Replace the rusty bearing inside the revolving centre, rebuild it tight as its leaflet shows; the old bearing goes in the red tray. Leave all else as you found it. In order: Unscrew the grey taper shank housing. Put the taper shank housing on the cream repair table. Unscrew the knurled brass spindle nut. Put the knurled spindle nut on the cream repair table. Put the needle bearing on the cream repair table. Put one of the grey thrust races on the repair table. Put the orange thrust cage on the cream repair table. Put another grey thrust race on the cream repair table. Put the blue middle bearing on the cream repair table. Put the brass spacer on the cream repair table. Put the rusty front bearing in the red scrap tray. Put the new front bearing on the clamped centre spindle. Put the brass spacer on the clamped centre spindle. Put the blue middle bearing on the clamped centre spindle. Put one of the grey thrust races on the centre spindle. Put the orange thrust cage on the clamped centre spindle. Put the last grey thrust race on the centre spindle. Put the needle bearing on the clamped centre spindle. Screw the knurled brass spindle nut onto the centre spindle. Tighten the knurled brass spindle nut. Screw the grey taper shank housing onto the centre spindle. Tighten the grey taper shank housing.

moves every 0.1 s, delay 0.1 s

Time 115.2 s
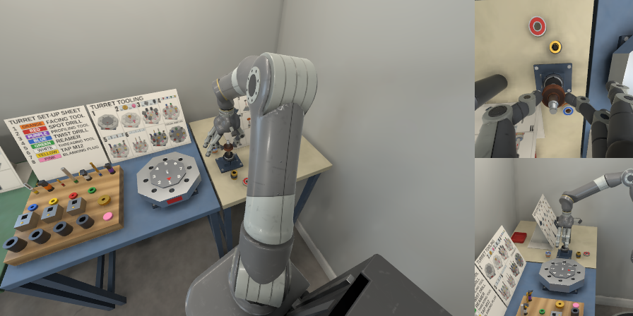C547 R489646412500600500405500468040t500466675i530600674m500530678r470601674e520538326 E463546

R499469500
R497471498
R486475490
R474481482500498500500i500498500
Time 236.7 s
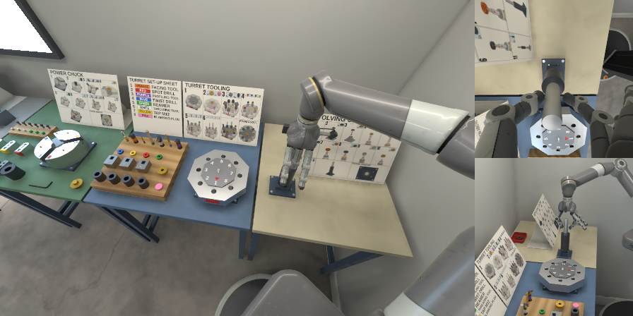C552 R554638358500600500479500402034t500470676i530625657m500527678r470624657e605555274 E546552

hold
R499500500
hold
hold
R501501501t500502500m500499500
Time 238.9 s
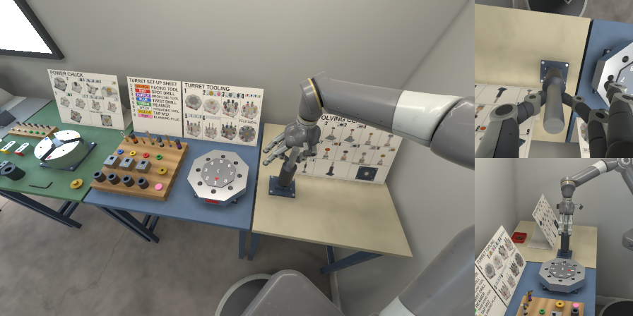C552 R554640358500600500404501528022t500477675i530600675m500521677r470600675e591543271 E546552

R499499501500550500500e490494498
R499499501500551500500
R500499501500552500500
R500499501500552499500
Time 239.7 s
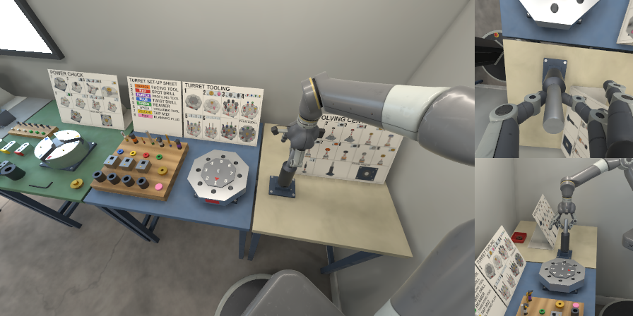C552 R554640358500600499529501596022t500476675i530599675m500521677r470600675e580537269 E546552

R500499500500551499500
R500499500500552500500e490496498
R500499500500552500500
R501499500500552500500
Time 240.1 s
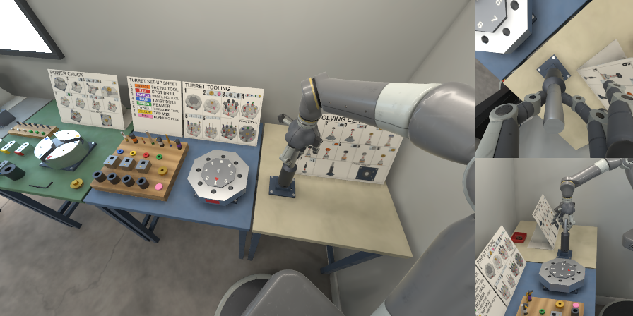C552 R554640358500600500588500547022t500477675i530599675m500522677r470600675e575535268 E546552

R501499500500552500500
R500499500500552500500
R500499500500552500500e492497499
R500499500500552499500
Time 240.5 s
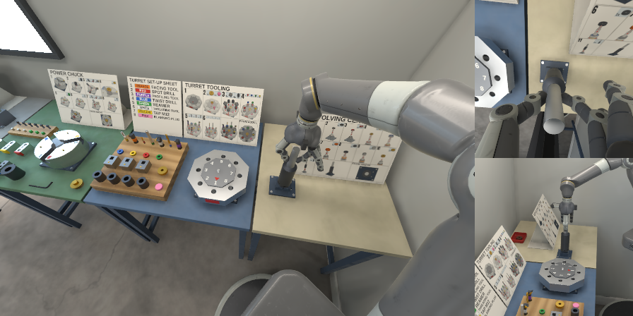C552 R554640358500600500598500479022t500477675i530599675m500522677r470600675e571534268 E546552

R500499500500552500500
R500499499500552500500
R500499499500551500500
R500499499500550500500
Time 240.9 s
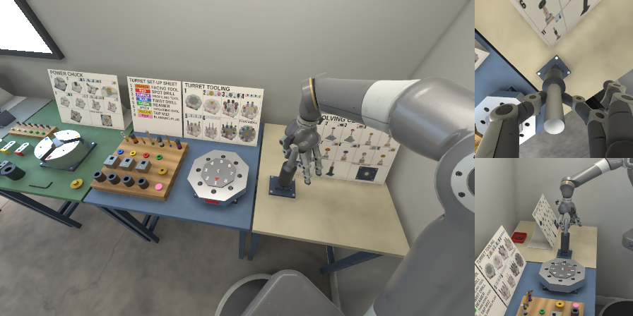C552 R554640358500600500553500415022t500477675i530599675m500522677r470600675e566533268 E546552

R500499499500540500500
R500499499500520500500
hold
hold
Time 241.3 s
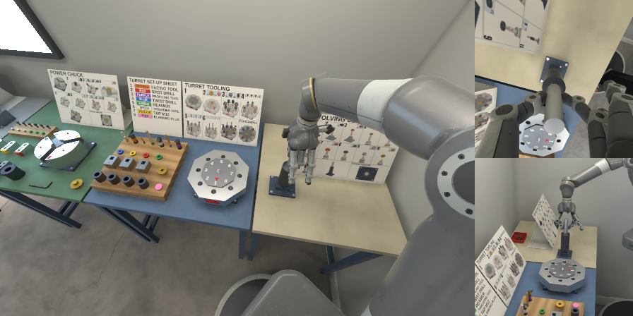C552 R554640358500600500510500400022t500477675i530599675m500522677r470600675e563533267 E546552

R500499499500500500500t500526488m500461480
R500498499t500510497m500484495
Rt500499500m500500501
R500498499500496500500t500498500m500502500e504500499
R500499500500478500500t500498499m500503499e507501499
R500500500500458500500t500498499
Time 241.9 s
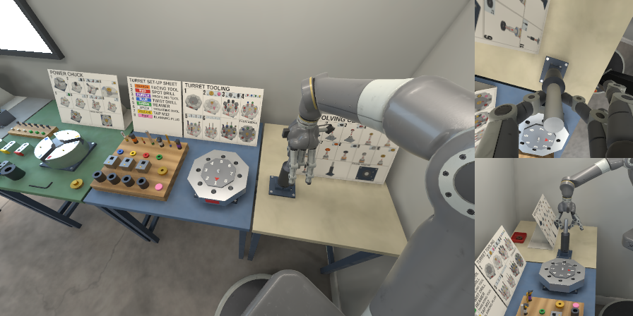C552 R554640358500600499512499401026t500474676i530599675m500523678r470600675e564533267 E546552

R500500500500450500500m500502500
R500500500500449500500m500501500
R500500500500448501500t500499500i500508495m500501500r500508495
R501500500500448501500t500499501i500515491m500501501r500514491e513502500
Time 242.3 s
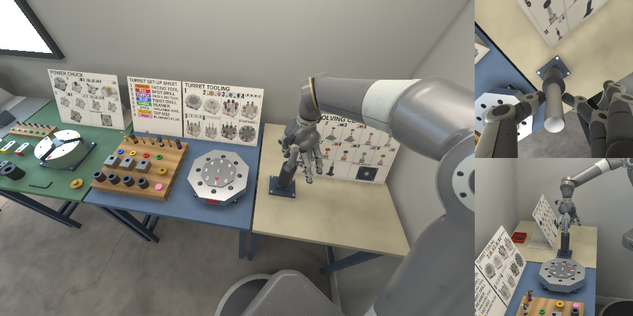C552 R554639358501600499573499432030t500472675i530599675m500525677r470600675e567533268 E546552

R501500500500448500500i500516490m500502501r500519487
R501500500500448500500t500499501i500514490r500515489
R500500500500448500500i500508493r500511491
R499500500500449501500i500505496r500507494
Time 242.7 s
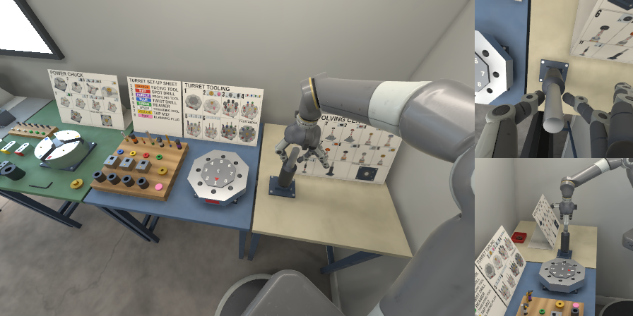C552 R554640358501600500599500515033t500471676i530617664m500527678r470619662e573535268 E546552

R500500500500449501500i500505496e514505501
R500499500500448500500
R500499500500449500500i500505496
R499500500500449500500i500504496
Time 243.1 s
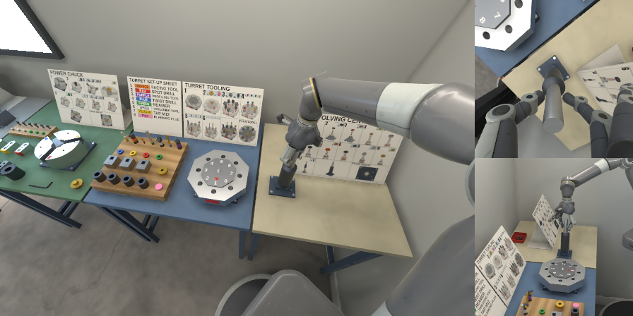C552 R554639358500600500566500575033t500470676i530621661m500527678r470624657e577536268 E546552

R500500500500448500500i500503497e515506503
R500500500499448500500i500503497
R500500500499449500500i500505496
R500500500500449500500
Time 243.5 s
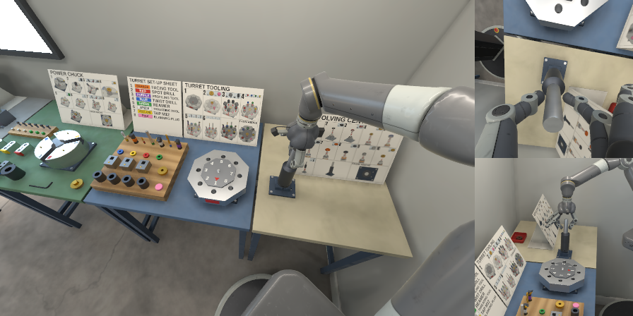C552 R554640358500600500483500599033t500470676i530622660m500527678r470624657e584539270 E546552

R500500499500449500500i500503497
R500500499500448500500e515508502
R500500500500448500500
R501500500500449500500
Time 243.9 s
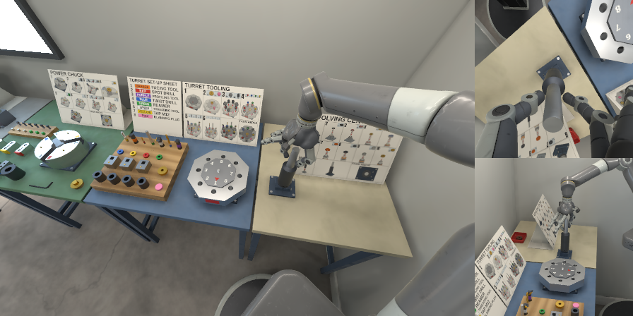C552 R554640358500600500424500565033t500470676i530625656m500527678r470624657e588541270 E546552

R500500499499450500500
R499500500499451500500
R500500500500451500500e512510503
R501500500500451500500
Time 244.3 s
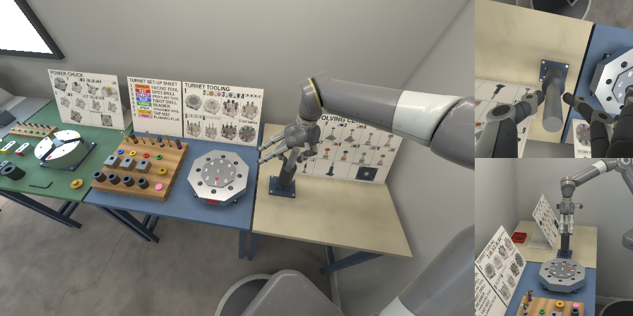C552 R554640358500600499400500493033t500470676i530625656m500527678r470624657e593545272 E546552

R501500499500451500500
R500500500500451500500
R500500500500451500500e510508503
R500500500500451500500e516514505
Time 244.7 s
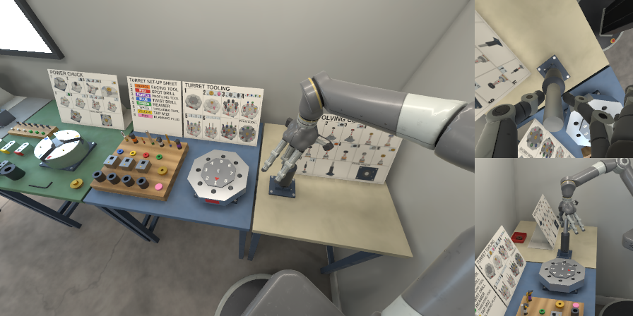C552 R554639358500600500440500420033t500470676i530625656m500527678r470624657e599549273 E546552

R500500500500464500500e516516506
R500501500500484500500
hold
hold
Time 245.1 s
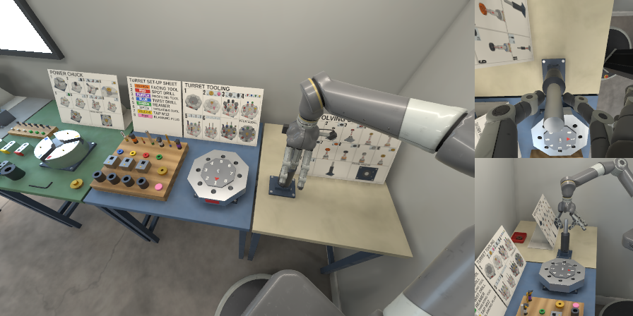C552 R554639358500600500478500402033t500470676i530625656m500527678r470624657e603553274 E546552

Rt500501500m500499500
Rt500506500m500495500
hold
Rt500506500m500495500
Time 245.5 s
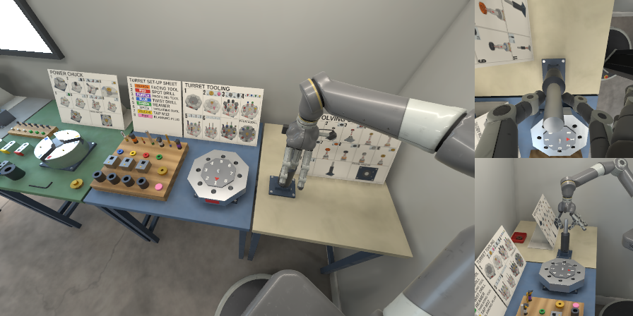C552 R554639358500600500478500402027t500474676i530625656m500524678r470624657e603553274 E546552

Rt500500499m500499500
Rt500513495i500496504m500480492r500497503
Rt500525489i500493506m500462481r500493506
Rt500534484i500493506m500452472
Ri500492506m500454473r500492506
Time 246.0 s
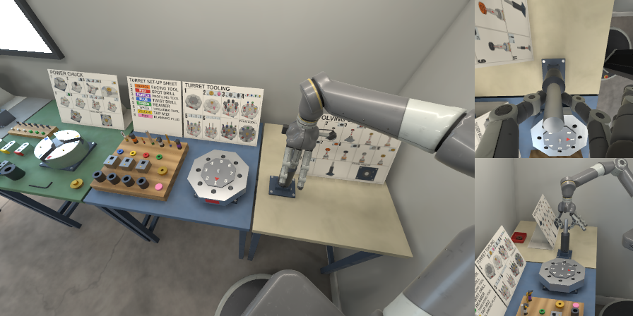C552 R554640358500600500478500402022t500476675i530621661m500521677r470620661e603553274 E546552

R500499499i500492506m500454473r500492506
Ri500492506r500492506
R500499499500513500500i500492505r500492505
R500499499500533500500i500492505r500492505
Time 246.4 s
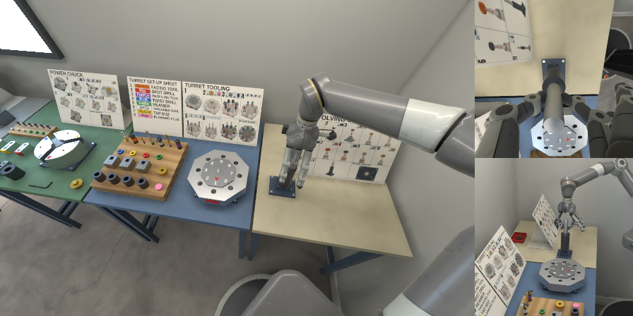C552 R554640358500600500478500402022t500476675i530613667m500521677r470612667e603553274 E546552

R500499499500546500500i500492505r500492505e495494498
R500499499500550500500i500492505r500492504
R500499499500550500500
R499499499500549500500e492493498
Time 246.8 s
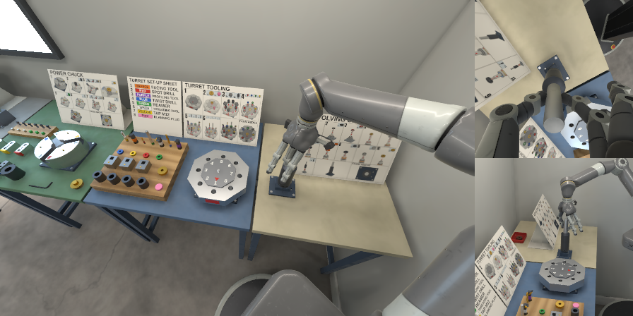C552 R554640358500600500426500433022t500476675i530603673m500521677r470602673e601551273 E546552

R499499499500549500500i500498501r500495502
R499499499500550500500
R499499499500550500500e491493498
R499499499500549500500
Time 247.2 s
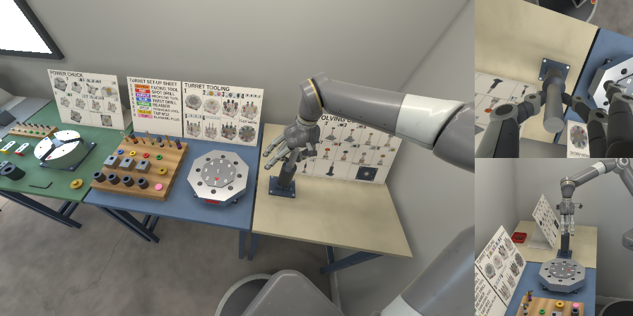C552 R554640358500600500401500511022t500476675i530599675m500521677r470596676e596547272 E546552

R499499499500549500500
R499499499500551500500e489492498
R499499499500551500500
R499499500500551500500
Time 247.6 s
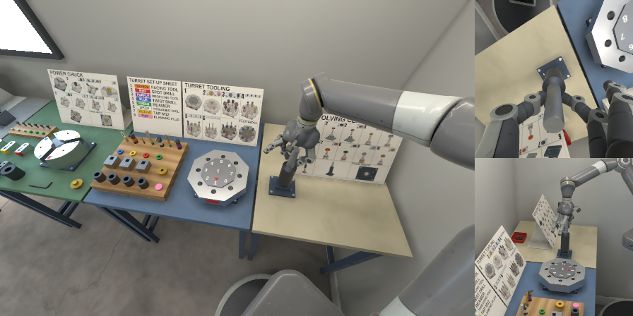C552 R554640358500600500429500570022t500476675i530599675m500521677r470595676e593544271 E546552

R499499500500551499500e488493498
R499499500500551499500
R499499500500552500500
R499499500501552500500
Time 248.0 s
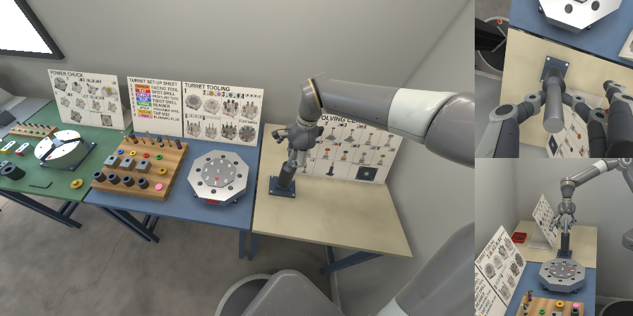C552 R554640358501600499500501600022t500476675i530599675m500521677r470595676e587541270 E546552

R499499500501551500500e489494497
R500500500500551500500
R500499500500551500500
R500499500500552500500
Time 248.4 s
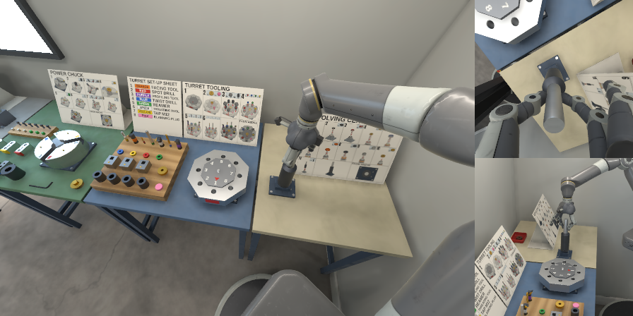C552 R554640358500600500571500571022t500477675i530599675m500521677r470595676e581538269 E546552

R500500500500552500500
R500499500500551500500e490497499
R500499500500551500500
R500499500500552500500
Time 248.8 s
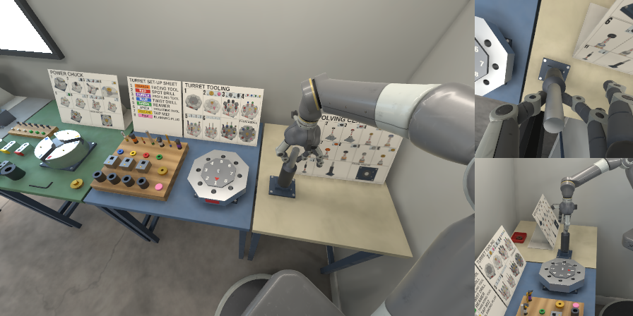C552 R554640358500600500599500490022t500477675i530599675m500521677r470595676e575535268 E546552

R500499499500552499500
R500500499500551500500e491497499
R500500499500551500500
R500499499500551500500
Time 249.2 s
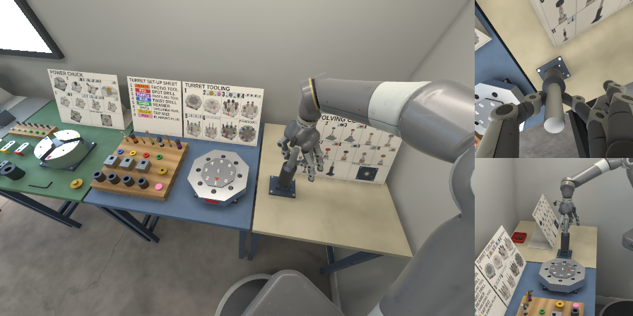C552 R554640358500600500563500422022t500476675i530599675m500521677r470595676e570534268 E546552

R500499499500547500500
R500499499500528500500
hold
hold
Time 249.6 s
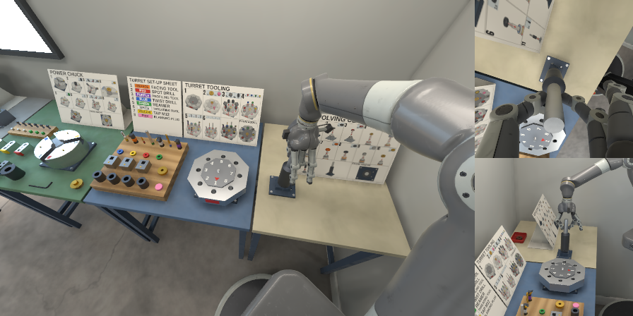C552 R554640358500600500513500401022t500477675i530599675m500521677r470595676e567533267 E546552

Rt500531485i500499500m500455474
Rt500515494m500477490
Rt500499500i500501500m500499500
Rt500498500i500501500m500501500
R500499499500496500500t500498500m500503500
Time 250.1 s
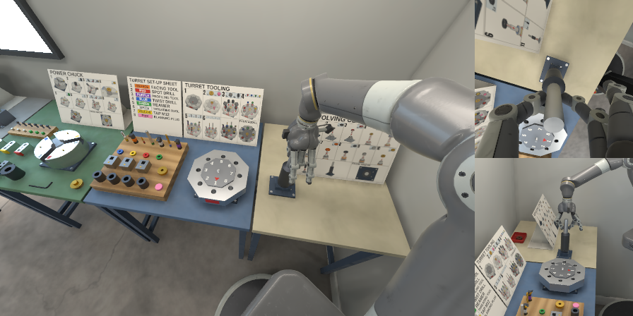C552 R554640358500600500513500401025t500474676i530599675m500523678r470595676e567533267 E546552

R500499499500478500500t500498500m500503500
R500499500500458500500e511502500
R501500500500450500500t500498500
R501500500500448500500t500499500i500504497m500501500r500505497
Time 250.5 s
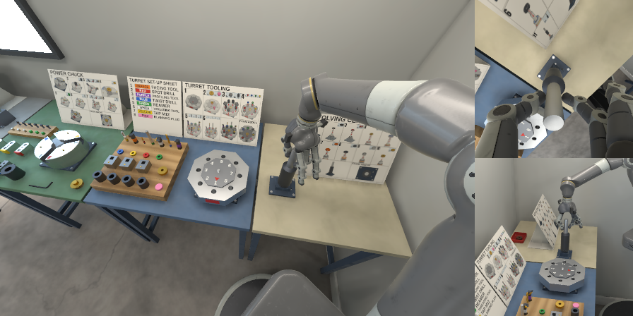C552 R554640358500600500553500416030t500472676i530599675m500525678r470595676e569534268 E546552

R500500500500448500500t500499500i500513492m500501500r500516491
R500500500500448500500t500499500i500516490m500502500r500517491
R501500500500448500500i500516489r500521487e514505502
R500500500500448501500i500513490r500515489
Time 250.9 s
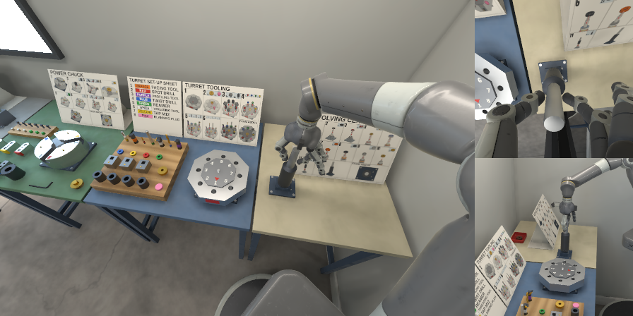C552 R554640358501600500598499479033t500471676i530613667m500527678r470611668e573535268 E546552

R500500500500449501500i500509492r500510492
R500500500500448500500i500506495r500504496
R500500500500448500500r500505496e513506503
R500500500500449500500
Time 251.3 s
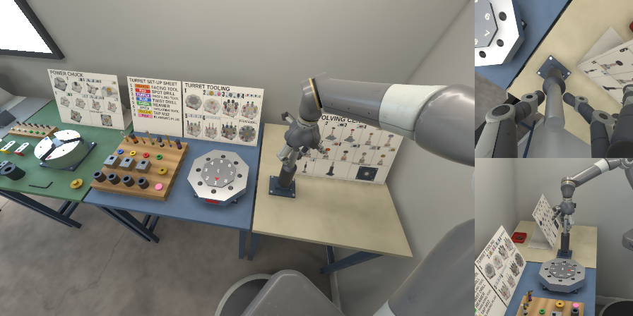C552 R554640358500600500577500564034t500471676i530624657m500528678r470621660e581537269 E546552

R500500500500449500500r500504496
R499500500499448500500e514507504
R500500500499448500500r500501499
R501500500500448500500
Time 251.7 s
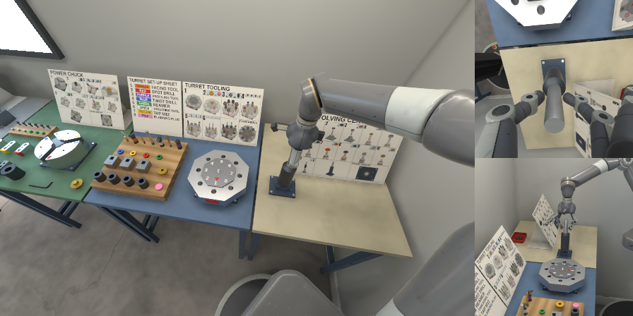C552 R554640358500600500518500598034t500471676i530624657m500528678r470624657e585540270 E546552

R500500500500449500500e518511503
R499500500500450500500
R500500500500454500500
R500500499500472500500
